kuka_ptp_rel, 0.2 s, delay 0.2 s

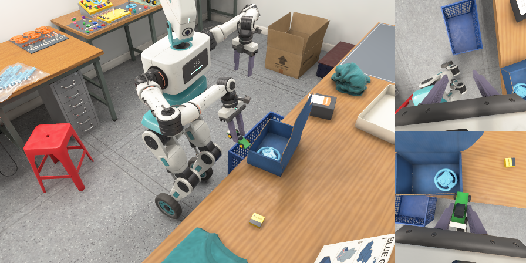R joints 96 36 -91 119 -100 89 -89, 440 -115 141, 28 -2 -96, -14 -99 -2, 40. L joints 121 68 -89 137 -59 102 -30, 265 252 236, -3 1 -100, 98 -20 -3, 77. Torso joints 314. Base. Camera 873 -993 1058, -45 59 -67, 83 56 -6

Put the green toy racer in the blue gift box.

R: PTP_REL {A1 -0.61, A2 -6.47, A3 -1.08, A4 -7.06, A5 -3.61, A6 -1.88, A7 -2.12}
R: GRIP(34.6)
